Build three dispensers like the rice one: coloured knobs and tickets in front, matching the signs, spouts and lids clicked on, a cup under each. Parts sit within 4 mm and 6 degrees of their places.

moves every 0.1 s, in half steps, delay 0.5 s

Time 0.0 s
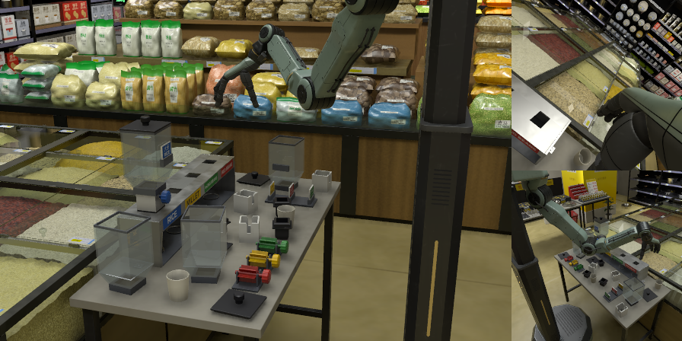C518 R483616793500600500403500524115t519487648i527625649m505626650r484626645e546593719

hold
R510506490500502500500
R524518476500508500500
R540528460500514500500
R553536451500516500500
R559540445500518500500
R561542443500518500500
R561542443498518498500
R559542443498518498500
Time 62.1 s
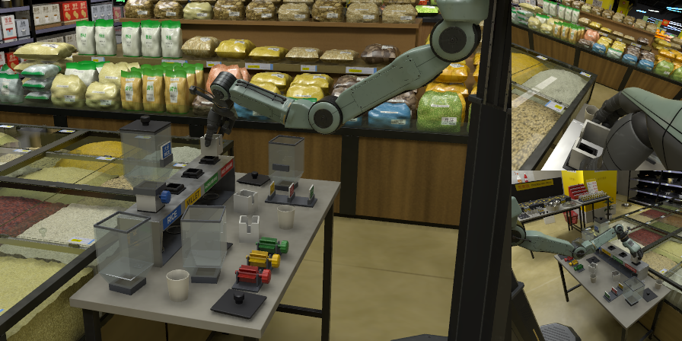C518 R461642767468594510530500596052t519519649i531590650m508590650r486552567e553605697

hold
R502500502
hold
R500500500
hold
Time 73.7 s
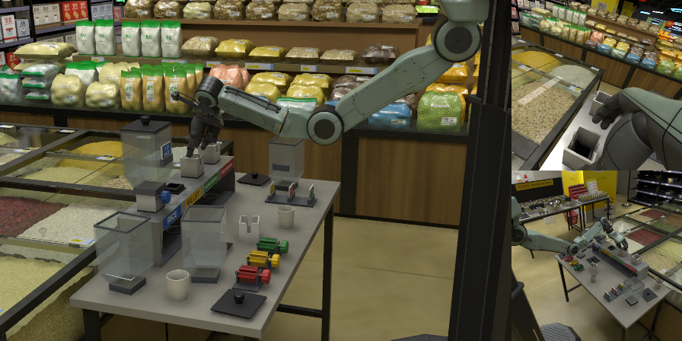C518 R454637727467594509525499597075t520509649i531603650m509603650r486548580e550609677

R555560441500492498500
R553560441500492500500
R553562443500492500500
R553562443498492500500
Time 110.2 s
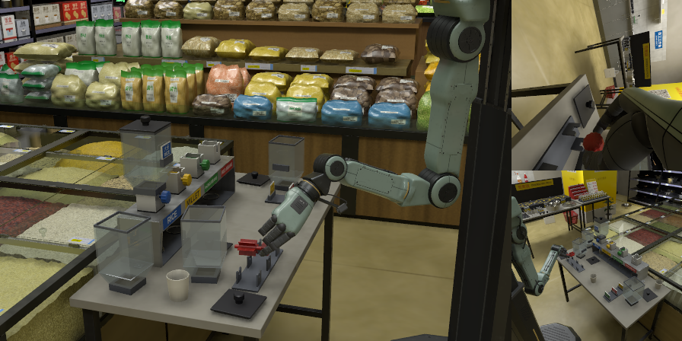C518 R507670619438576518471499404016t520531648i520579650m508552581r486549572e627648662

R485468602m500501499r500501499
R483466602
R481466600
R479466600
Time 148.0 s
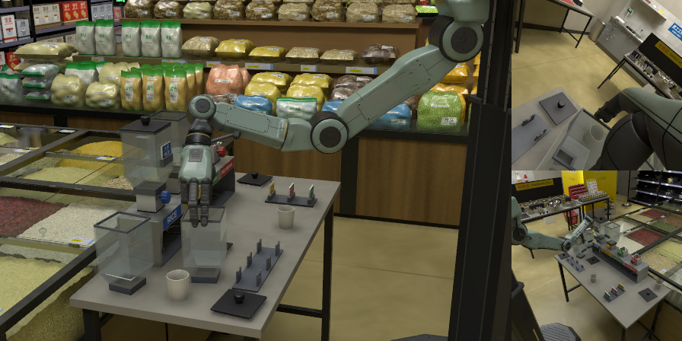C518 R467649622501600500491500400103t520496648i530616652m508621649r487548580e548607658

Rt500520501i499492502m500493500r500500496
Rt500522501i499491502m500489500
Rr500500496
Rt500522500i500492501m500487500r500500497
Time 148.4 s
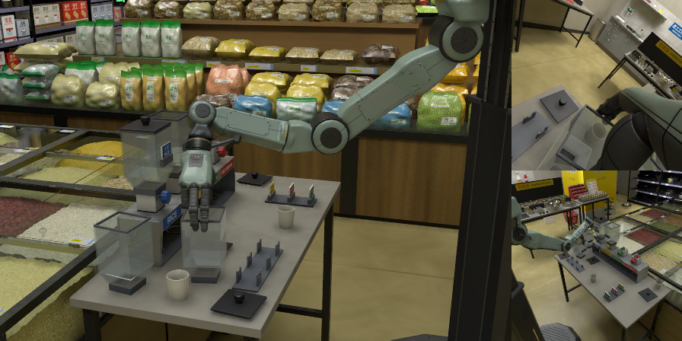C518 R467652622500600500491500400102t520498648i531623650m508615649r487548580e549608658

R500496500r500500497
R500474504498506500500r500501497
R502450508498514500500
R506442524500524500500r500501497
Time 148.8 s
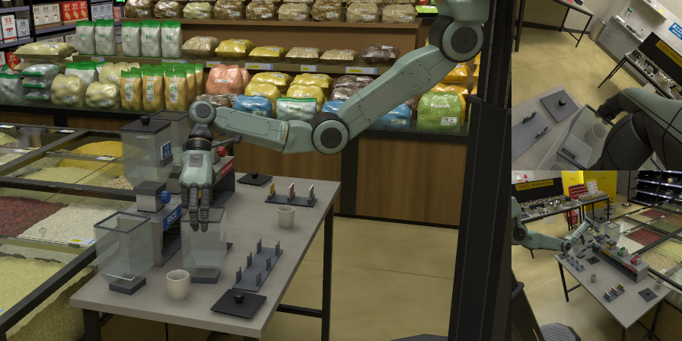C518 R467652622500600500491500400096t520502649i531619651m508616649r487548576e549608658

R509448544500534502500
R511458564500538502500r500501497
R513466578500538500500
R515470588500538500500
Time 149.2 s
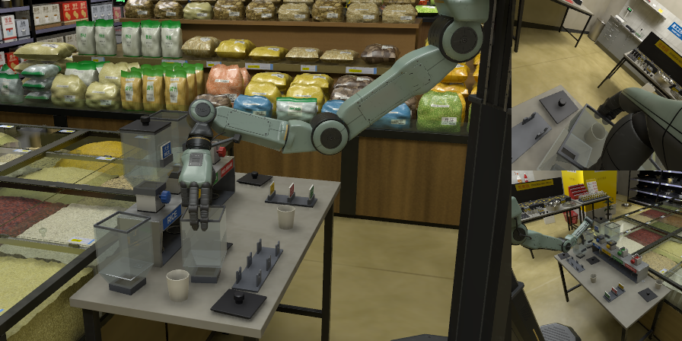C518 R467650622500600500490500401095t520502649i531617651m508616649r487548572e549608659

R515470592500538500500r500502499
R515468590500538500500
R513466590500536502500
R513464588500536502500
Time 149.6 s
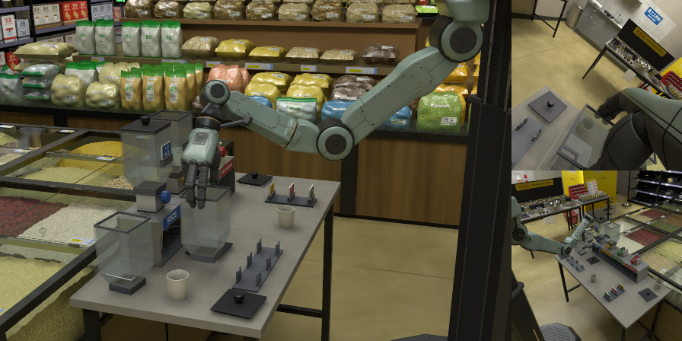C518 R468639631499600500467499406095t520502649i531617651m508616649r487550569e554614663

R515462586500538502500
R515464586500538502500
R517464586500536502500
R519462588500538502500
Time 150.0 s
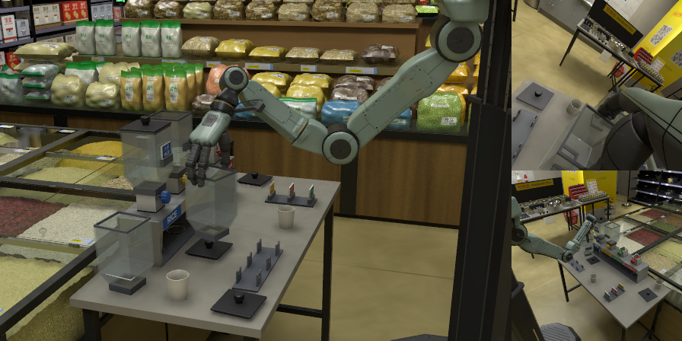C518 R471632651498600499441498420095t520502649i531617651m508616649r487552567e559620671

R519462588500538502500
R517460586500536502500
R511458586500538502500
R503452586500538500500
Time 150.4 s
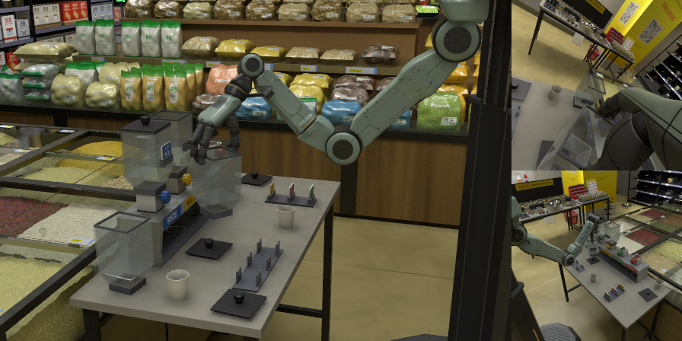C518 R474624671496600499420496440095t520502649i531617651m508616649r487552567e563622679

R495448586502538500500
R479446584502536500500
R463444580500536498500
R445450575498534498500
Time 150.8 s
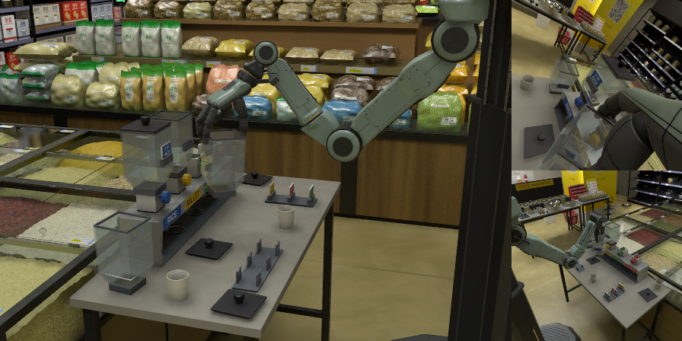C518 R478616690494600500406494465095t520502649i531617651m508616649r487552567e565622686

R429462569500532496500
R421478559500528496500
R417490549500524496500
R424500539500518496500
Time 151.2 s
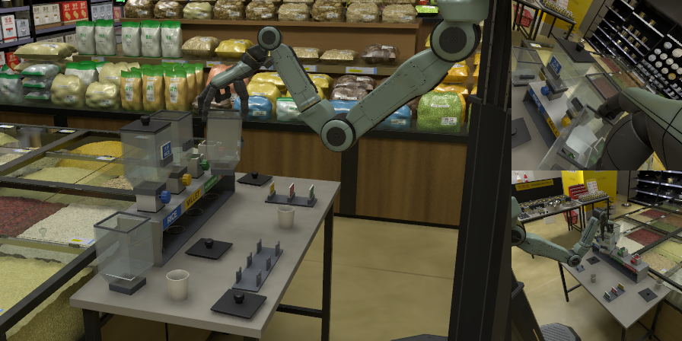C518 R476605710494600501400494493095t520502649i531617651m508616649r487552567e561615694

R432506531500514498500
R454506517502508500500
hold
R496498496
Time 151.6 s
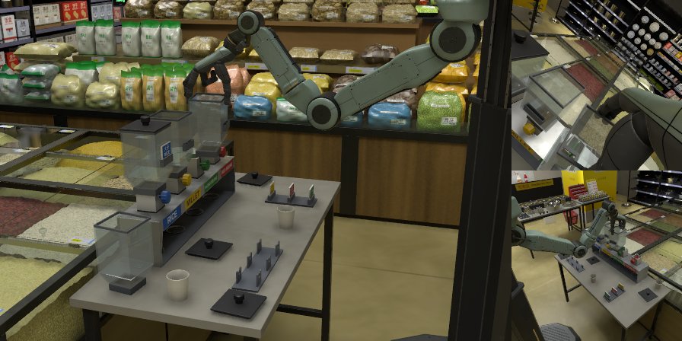C518 R462597725498600500402498518095t520502649i531617651m508616649r487552567e551600699

hold
R500500498500500502500
hold
hold
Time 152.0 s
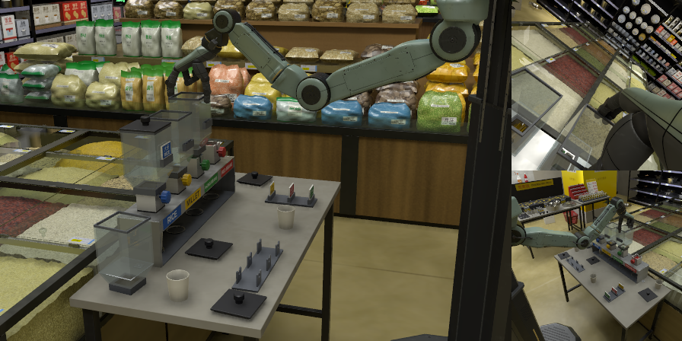C518 R449598732502600499404502529095t520502649i531617651m508616649r487552567e544588700

R504500498
R508504496500502500500
R506512498
R502516498
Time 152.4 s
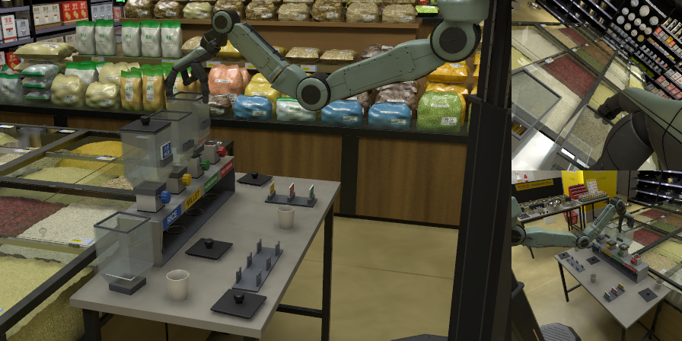C518 R448598732500600500404500529095t520502649i531617651m508616649r487552567e544588700

R500516500
R500514500
R502514500
R500512498
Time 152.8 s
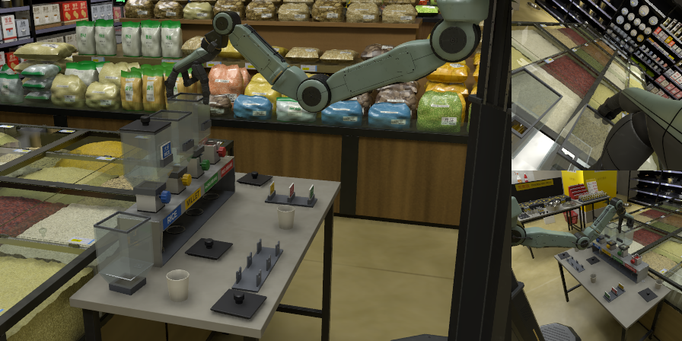C518 R449599732500600500404500530095t520502649i531617651m508616649r487552567e545590700

R500510498
R500508500
hold
hold
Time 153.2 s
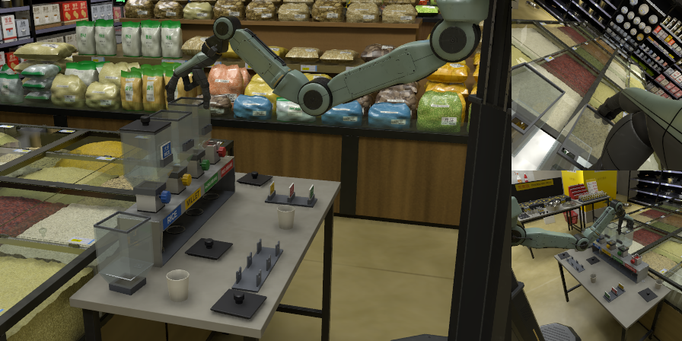C518 R449603732500600500405500530095t520502649i531617651m508616649r487552567e546592699

R500506500t500519500i500494501m499487500
Rt500508501i500498501m500494501
Rt500499500i500501500m501500500
Rm500501500
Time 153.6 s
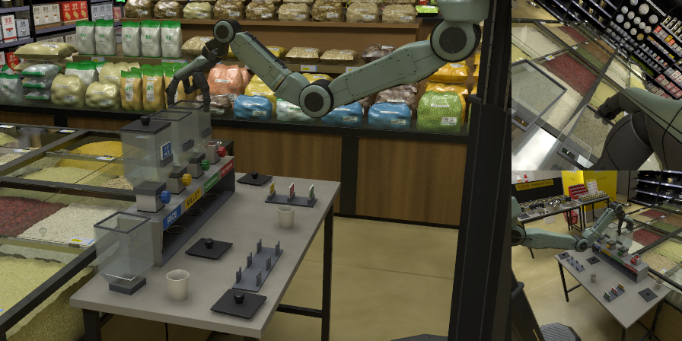C518 R449605732500600500405500530095t520502649i531617651m508616649r487552567e546593699

hold
Rt501500500i500501500m500501500
Rt500499500i500501500m500502500
Rt500494500i500504500m500506500r500499502
Rt500487499i500504499m500508500r500498506
Rt500488499i500504499m500506500r500499506
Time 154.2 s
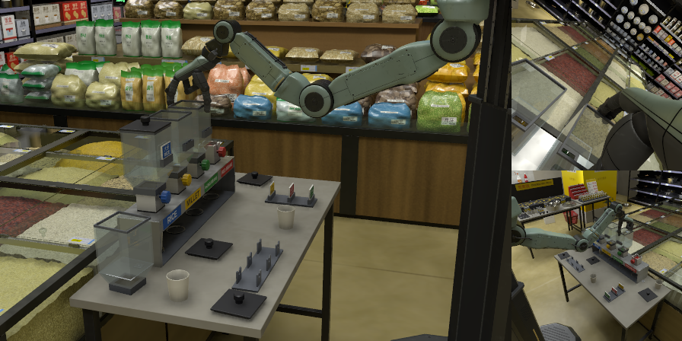C518 R449605732500600500405500530099t520500648i531619650m509617649r487552567e546593699

Rt500494499r500499507
Rr500499506
Ri500499500r500498505
Rr500499503
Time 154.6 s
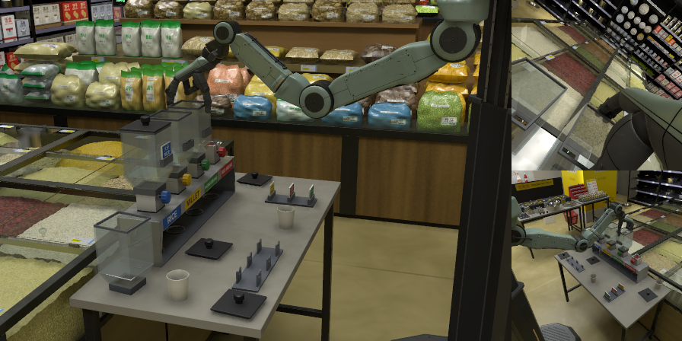C518 R449606732500600500405500530108t520496649i531623650m508622650r487551568e546593699

hold
hold
hold
R500478500
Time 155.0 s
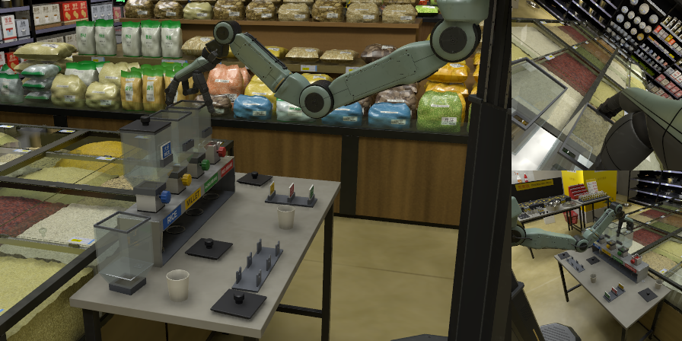C518 R449606732500600500405500530115t520487647i531626649m509626650r487549577e546593699

R500450498
R494438474496502500500
R485446440490504502500
R477466414490504504500
R473484400492502504500
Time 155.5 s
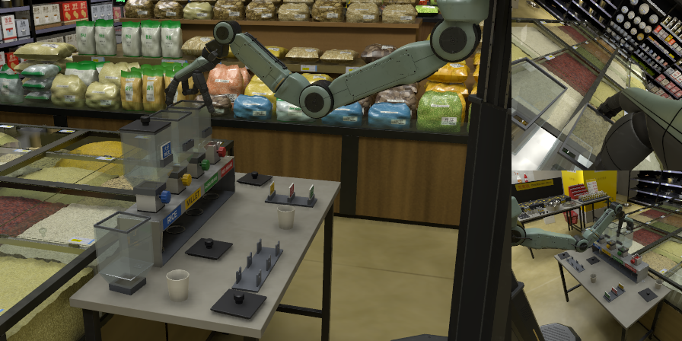C518 R449606732500600500405500530115t520487647i531625649m509626650r487549579e546593699

R473496396492502502500
R473498396492504502500
R471494396492504504500
R471490396492502504500
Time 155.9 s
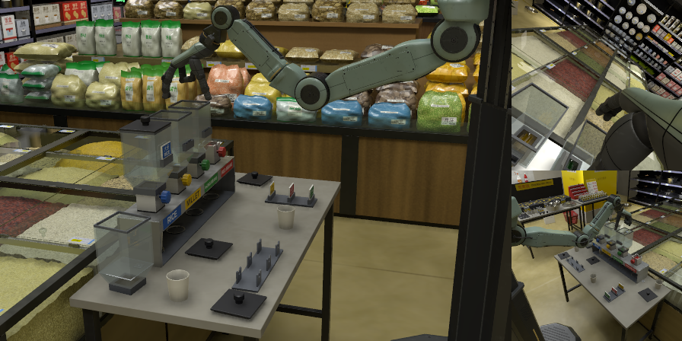C518 R447594723499600495405500532115t520487647i531625649m509626650r487549579e543587697

R473488398494502502500
R473490396492502502500
R473490396492504504500
R473488396492504504500
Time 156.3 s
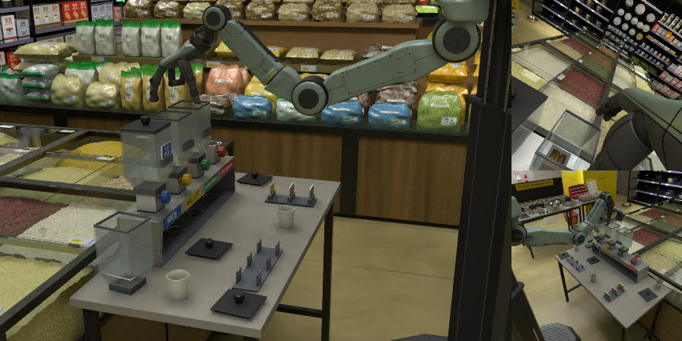C518 R441592700497599489406501534115t520487647i531625649m509626650r487549579e539588686

R473490396492502504500
R473492398492502504500
R473494396492504504500
R473494396492504504500
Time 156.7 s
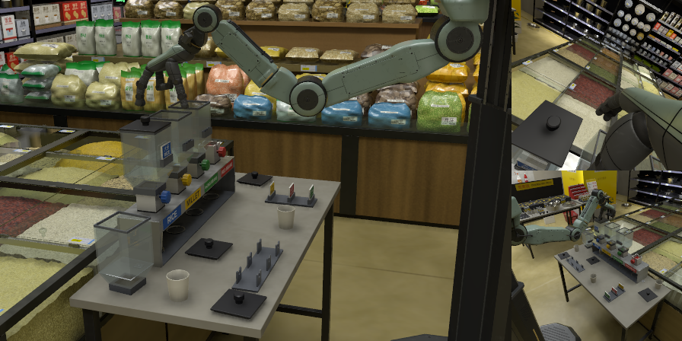C518 R435590677495599484407501536115t520487647i531625649m509626650r487549579e536586674

R473500396492504504500
R473502396492502506500
R473504396494502506500
R473508398494504504500
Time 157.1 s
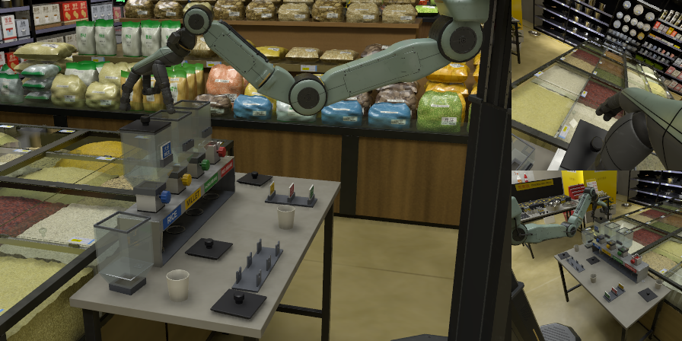C518 R429588653492597478408501538115t520487647i531625649m509626650r487549579e534582662

R475508410492504504500
R481508426494502504500
R489506456496502504500
R494502484
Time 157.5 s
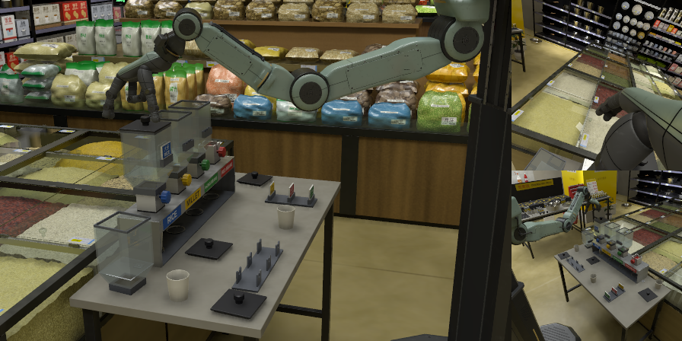C518 R423588630489596473408500540115t520487647i531625649m509626650r487549579e533577650

hold
hold
hold
hold
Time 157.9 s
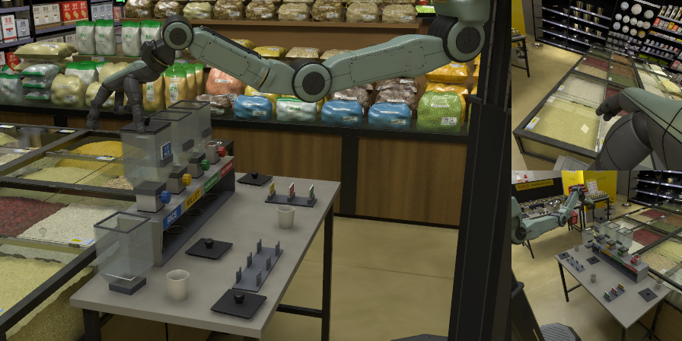C518 R418590611486594469409501542115t520487647i531625649m509626650r487549579e533569640

R502502500
R502508502e500508500
R500518500e500518500
R500530500e498530500
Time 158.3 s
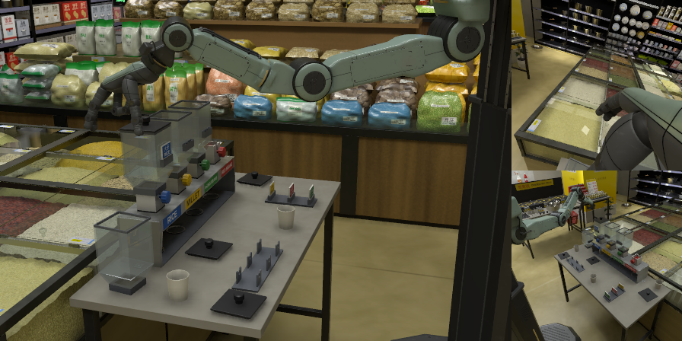C518 R417590611485594469410500543115t520487647i531625649m509626650r487549579e533568639

R500542500e500540500
R498548500e502544502
R500548500e500544500
R500542500e500542500
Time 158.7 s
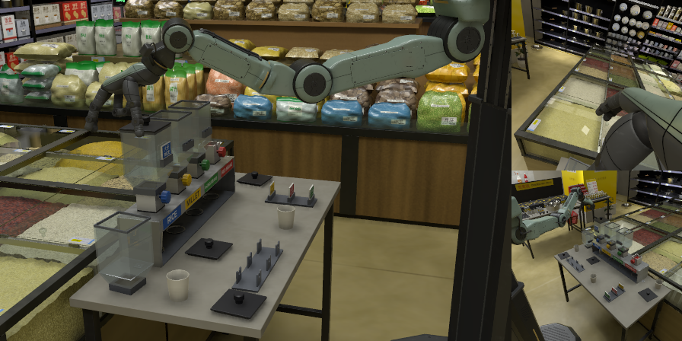C518 R418591611485594469410500543115t520487647i531625649m509626650r487549579e533569639

R500538500e500540500
R500538500e500540500
R500540500e500542500
R500542500e500542500
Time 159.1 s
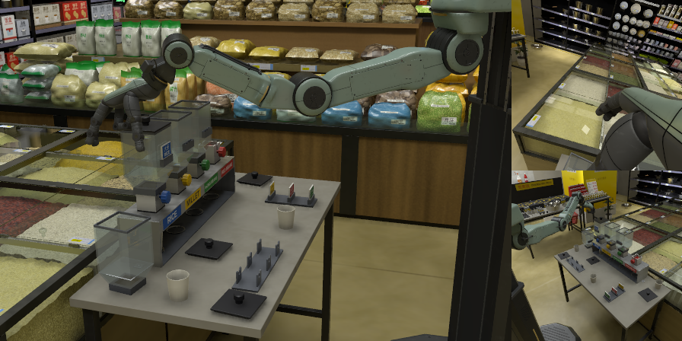C518 R417601611485594469410500543115t520487647i531625649m509626650r487549579e533577639

R500540500e500542500
R502540500e500542500
R502540500e500540500
R500536500e500536500
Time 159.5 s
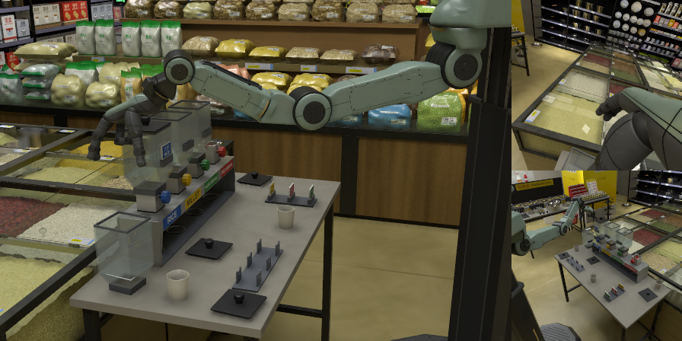C518 R417610611485594469410500543115t520487647i531625649m509626650r487549579e533586639

R500538500e500536500
R500532500e500532500
R500528500e498530500
R500534500e498536500
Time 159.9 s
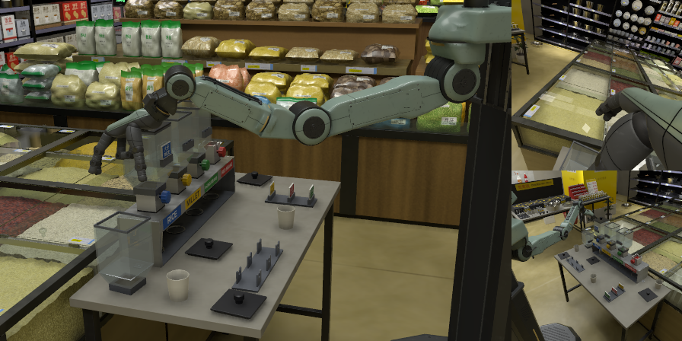C518 R418619611485594469410500543115t520487647i531625649m509626650r487549579e533596639

R500540500e500540500
R500534500e498536500
R500520500e498526500
R500508500
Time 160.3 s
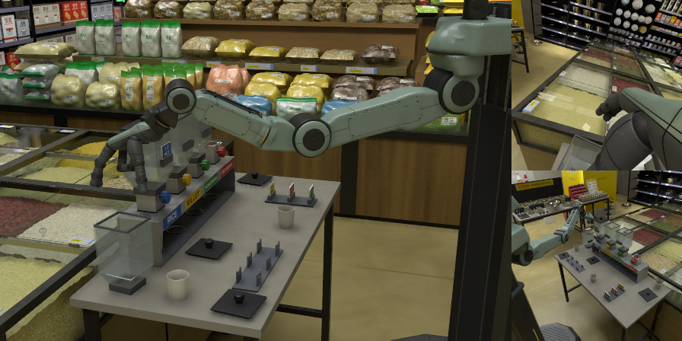C518 R417627611485594469410500543115t520487647i531625649m509626650r487549579e533604639

hold
hold
hold
hold
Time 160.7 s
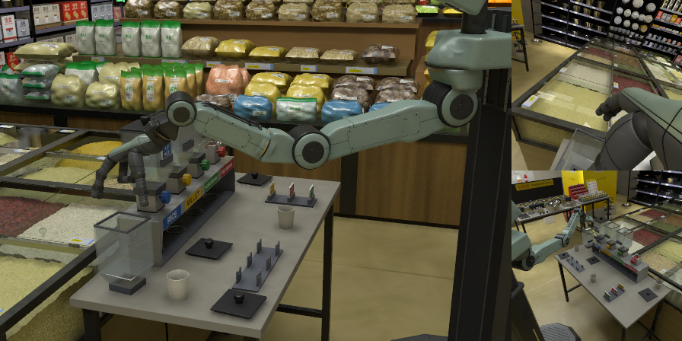C518 R417634611485594469410500543115t520487647i531625649m509626650r487549579e533612639

R502516500
R502530500
R500538500
R498532500
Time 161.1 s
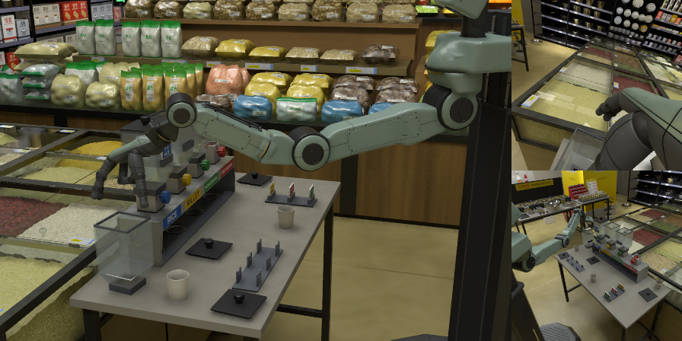C518 R417635611485594469410500543115t520487647i531625649m509626650r487549579e533613639

R500520500
hold
hold
hold
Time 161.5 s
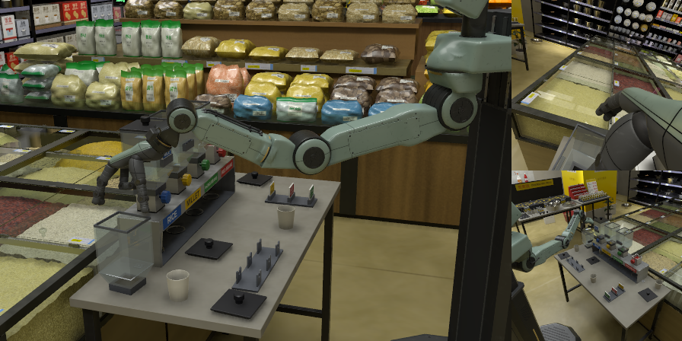C518 R418639611485594469410500543115t520487647i531625649m509626650r487549579e534615639

hold
R502524500500498500500t500503501i500493501m500496500
R502546502t500505501i500492501m500494500
R500550502i500493500m500494500
R500536500t500504500i500495500m500494500
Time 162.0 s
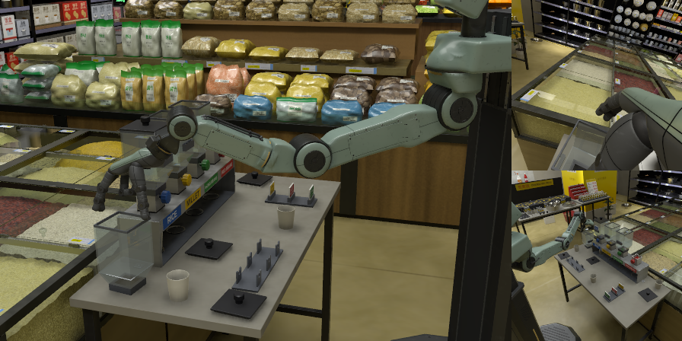C518 R417642611485594469410500543115t520487647i531625649m509626650r487549579e534618639

R502518500t500506500i500494500m500494500
Ri500494500m500494500
R500500500t500506500i500499500m500494500
Rt500501500m500494500
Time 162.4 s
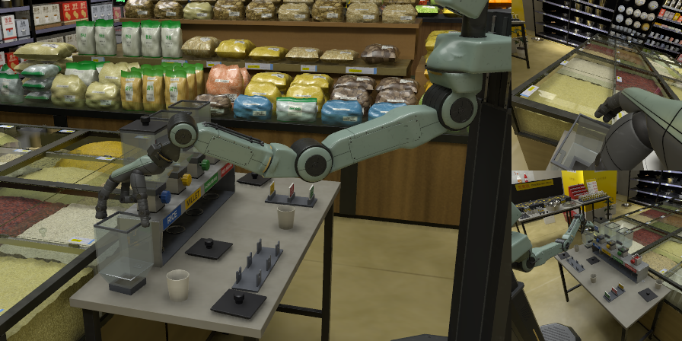C518 R418649611486594469409500542109t520491649i531618650m508621649r487549579e535621640

Rt500502500i500497500m500499500
Rt500510502i499492501m500497501r500500499
Rt500518502i499490501m500493500r500500496
Rt500524502i499489501m500490500
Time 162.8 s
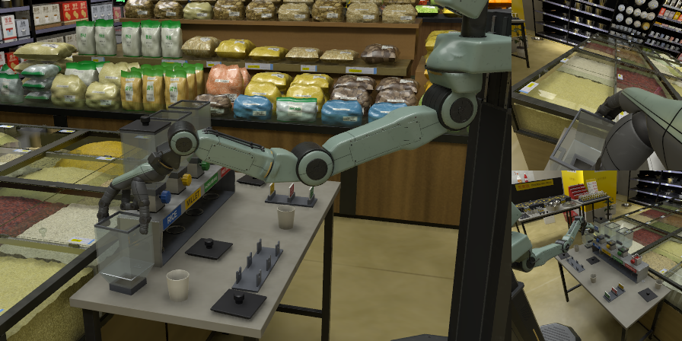C518 R418652611485594469409500542098t520496648i531612649m508614649r487549579e536623640

Rr500500496
R500496500t501521501i499488501r500500497
R504472500502506500500r500500497
R510446500502512500500r500501497
R530432500504520502500
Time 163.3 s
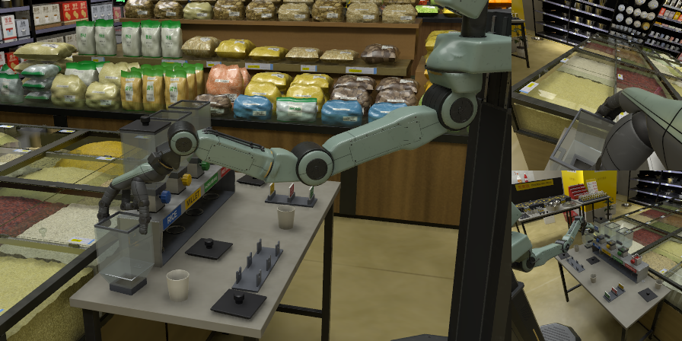C518 R418652611485594469409500542095t520498649i531612650m508612650r487549577e536623640

R550432503506524504500r500501497
R562438505508524506500
R570442509510522506500r500501497
R578446513512522506500
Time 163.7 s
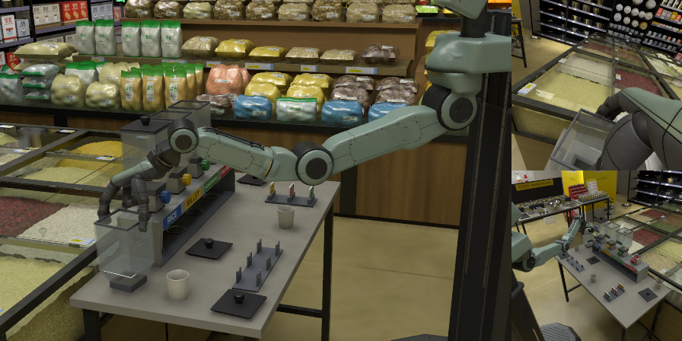C518 R418649611485594470411500545095t519498649i531612650m508612650r487549573e536623639

R584444519514520508500
R588444525516520508500
R586444533516520508500
R580442539516518508500
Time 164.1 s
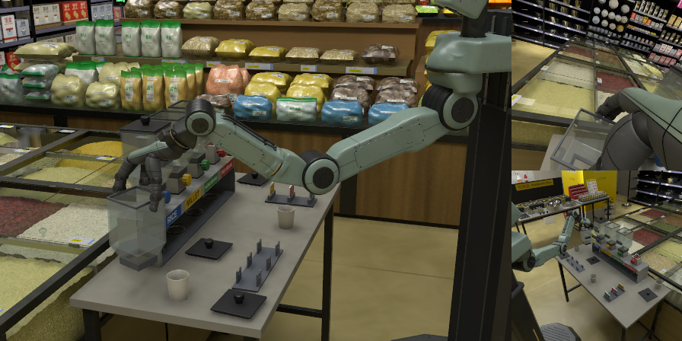C518 R429635612476594477420494559095t519498649i531612650m508612650r487550569e539627634

R573440549516518510500
R565438557516520510500
R555438565516522508500
R545436571514520508500
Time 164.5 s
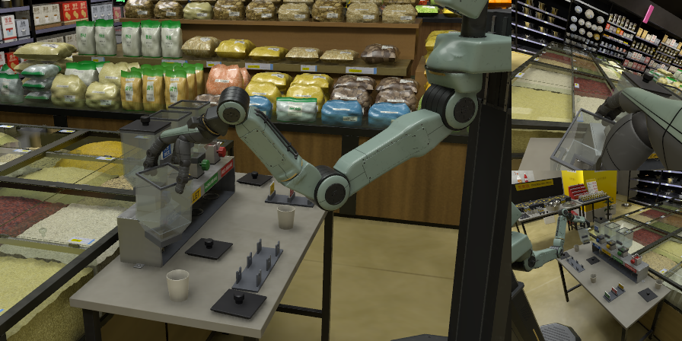C518 R447623618466594491431482570095t519498649i531612650m508612650r487551568e545636629

R537436576512520508500
R531436580510520508500
R525436582510520508500
R519436582508520506500
